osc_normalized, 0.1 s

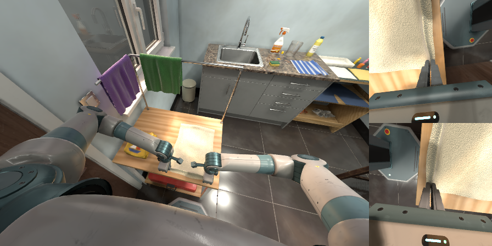R 354 -55 827, 0 1 -100, 100 0 0, 5. L 354 179 826, 0 0 -100, -100 -1 0, 5. Base. Head 14 52. Camera 128 19 1621, 59 15 -79, 24 -97 0

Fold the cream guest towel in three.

[-0.001, -0.001, 0.009, -0.002, 0.007, 0.001, 1.00, -0.002, 0.000, 0.011, -0.002, 0.006, 0.000, 1.00, 0.000, 0.000, 0.000, 0.000, 0.000]
